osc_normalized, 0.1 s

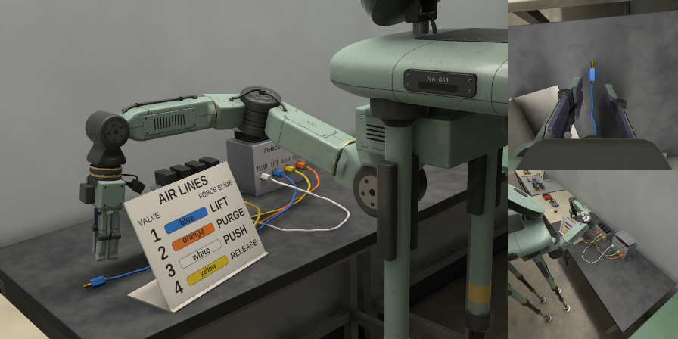R 605 451 79, 1 19 -98, 100 -8 0, 36. Base. Camera -536 954 593, 75 -60 -29, -64 -77 -7

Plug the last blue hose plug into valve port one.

[0.000, 0.005, -0.018, 0.000, 0.000, 0.000, 0.40, 0.000, 0.000, 0.000]
